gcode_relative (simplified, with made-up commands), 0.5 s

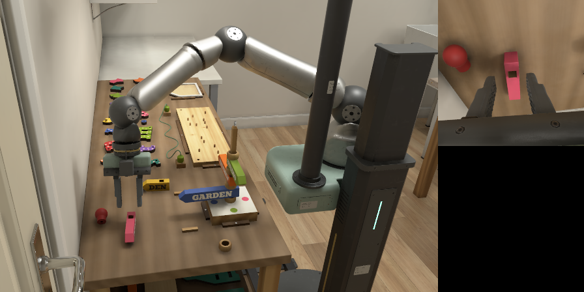R -63 624 64, -31 2 -95, -8 -100 1, 38. Base. Camera -915 607 679, 86 -21 -48, -21 -98 4

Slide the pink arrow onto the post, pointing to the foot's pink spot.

G91 G1 X-12.5 Y-0.5 Z-41.7 A0.0 B0.0 C-0.5 S37.8
